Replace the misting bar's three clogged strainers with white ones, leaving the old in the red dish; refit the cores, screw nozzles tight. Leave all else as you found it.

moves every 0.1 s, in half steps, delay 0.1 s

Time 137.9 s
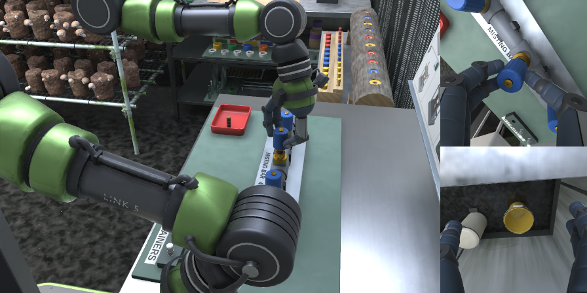C536 R491632325500600500598500479126t500425646i512574647m488574647e430546345 L528618428487596523552526418023t500521645i512481646m488481646e443557455

L470478497
L446484497
L416490493
L394496494
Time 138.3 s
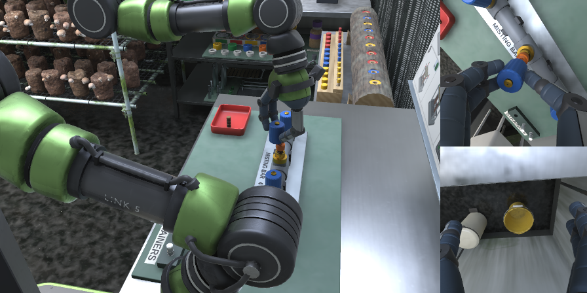C536 R491632325500600500598500479126t500425646i512574647m488574647e430546345 L524615427487596523552526418023t500521645i512481646m488481646e439560456

L386510492t500491497i500507498
L392528491t500490497i500508498m500508498
L414556493t500488496i500509497m500509497
L438580495t500492497i500506498m500506498
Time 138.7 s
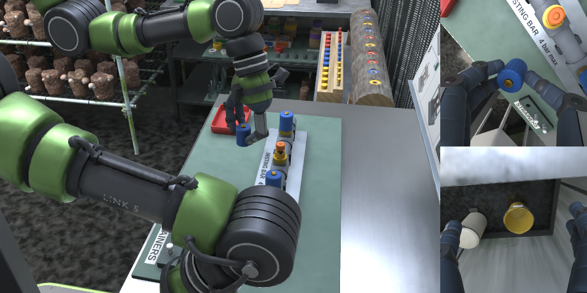C536 R491632325500600500598500479126t500425646i512574647m488574647e430546345 L506616426488597523552526418023t500521645i512481646m488481646e424570458

L465600500
L484610501
L494600501t500492498
L496582501t500491497m500507498
